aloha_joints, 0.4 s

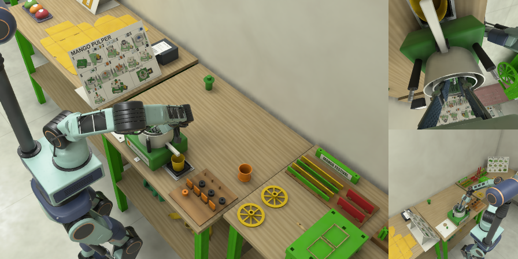R joints 72 54 57 116 -8 47 74, 412 -18 926, -1 65 -76, -100 -1 1, 24. Torso joints 383. Base. Camera -288 -1111 2264, 44 53 -72, 77 -64 0
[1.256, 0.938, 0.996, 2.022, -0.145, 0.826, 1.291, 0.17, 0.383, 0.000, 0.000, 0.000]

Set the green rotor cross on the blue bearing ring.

[1.255, 0.940, 0.994, 2.023, -0.147, 0.823, 1.290, 0.26, 0.383, 0.000, 0.000, 0.000]
